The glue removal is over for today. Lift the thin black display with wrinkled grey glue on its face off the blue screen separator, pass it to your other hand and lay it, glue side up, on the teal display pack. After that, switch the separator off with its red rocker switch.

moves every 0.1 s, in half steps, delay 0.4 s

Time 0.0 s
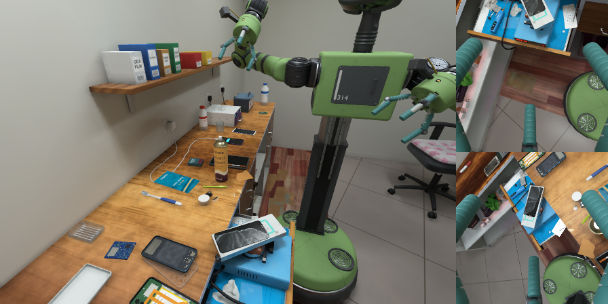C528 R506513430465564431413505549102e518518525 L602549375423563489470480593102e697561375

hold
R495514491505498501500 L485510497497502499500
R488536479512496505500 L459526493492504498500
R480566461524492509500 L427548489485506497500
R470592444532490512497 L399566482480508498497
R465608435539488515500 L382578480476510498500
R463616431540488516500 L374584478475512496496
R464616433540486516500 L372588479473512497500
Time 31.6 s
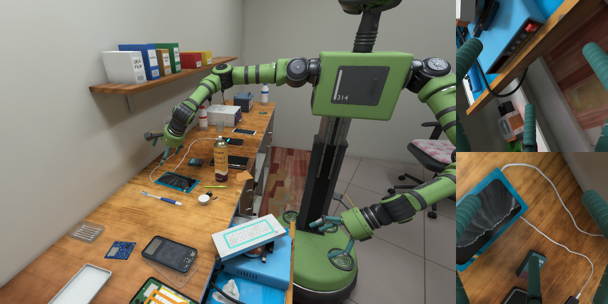C528 R431605441449583523425444534102e495535485 L571639364422562509541540582102e676574378

hold
hold
hold
hold
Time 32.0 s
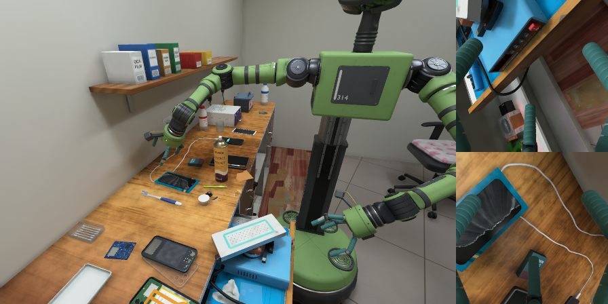C528 R431605441449583523425444534102e495535485 L572637364422562510542540582102e677572377

hold
hold
hold
hold
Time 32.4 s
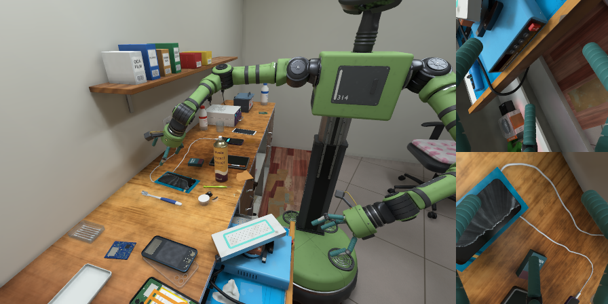C528 R431605441449583523425444534102e495535485 L572637364422562510542540582102e677573377

hold
hold
hold
hold
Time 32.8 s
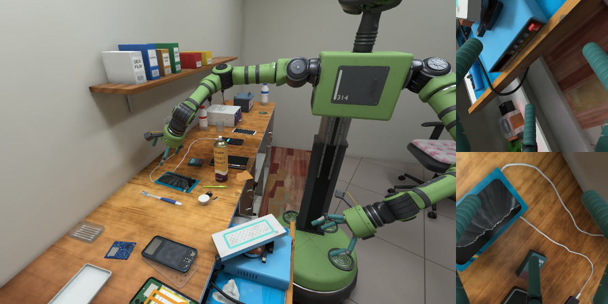C528 R431605441449583523425444534102e495535485 L572637364422562510542540582102e677573377

done
